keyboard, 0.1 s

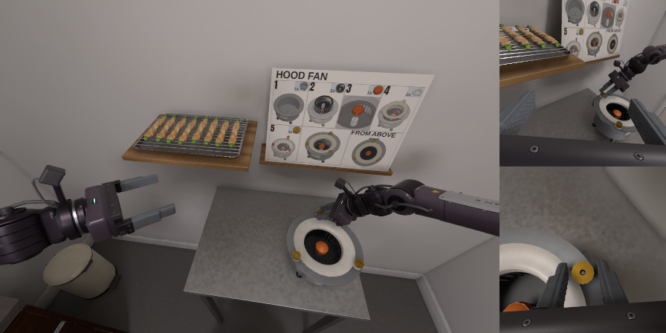R 264 618 393, -46 82 34, 58 -1 81, 34. L -193 331 258, 80 22 56, 60 -14 -79, 110. Base. Head 0 44. Camera 777, 0 70 72, 100 0 0

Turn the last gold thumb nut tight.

R> q6
